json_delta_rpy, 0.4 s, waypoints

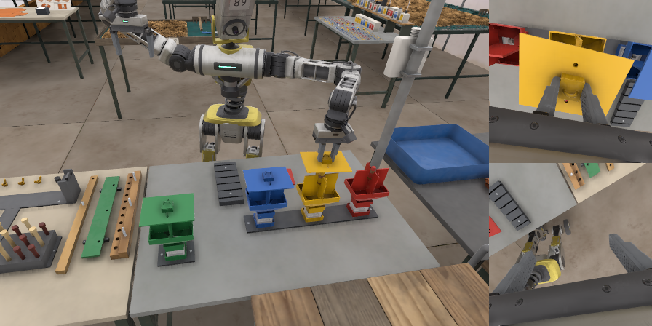R 301 -300 1317, 0 0 -100, 0 -100 0, 110. L 495 395 1075, 0 -1 -100, 18 -98 1, 31. Base. Camera 1302 199 1651, -79 -8 -61, -12 99 3

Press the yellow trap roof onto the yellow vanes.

{"right": {"position": {"x": -0.3, "y": 0.1, "z": 0.1}}, "left": {"position": {"x": 20.5, "y": -3.3, "z": -16.0}, "rotation": {"roll": 0.0, "pitch": -0.3, "yaw": 6.0}, "grip": 0.01}}
